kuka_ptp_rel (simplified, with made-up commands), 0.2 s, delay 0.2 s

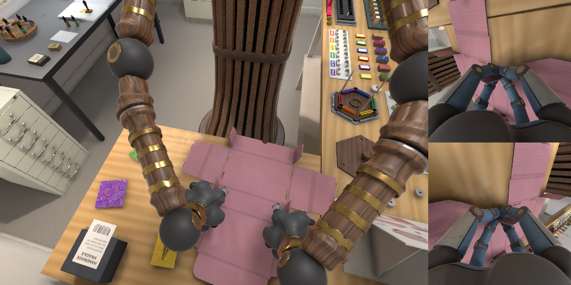R joints 4 59 -73 45 78 -103 -91, 656 8 40, -54 3 -84, -54 75 38, 1, tips 0 -10 177, 10 0 177, -1 10 177, -12 1 177. L joints 26 68 -99 53 91 -99 -110, 673 241 39, -54 4 -84, 64 66 -38, 1, tips 0 9 178, 10 0 177, -1 -12 177, -12 -1 177. Torso joints 431. Base. Camera 863 107 728, -50 -18 -85, -26 97 -5

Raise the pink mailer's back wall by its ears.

R: PTP_REL {A1 5.22, A2 -1.24, A3 -2.77, A4 11.42, A5 -5.18, A6 1.96, A7 5.90}
R: GRIP(0.0)
L: PTP_REL {A1 5.72, A2 0.36, A3 -0.86, A4 11.48, A5 -4.79, A6 4.62, A7 6.31}
L: GRIP(0.0)
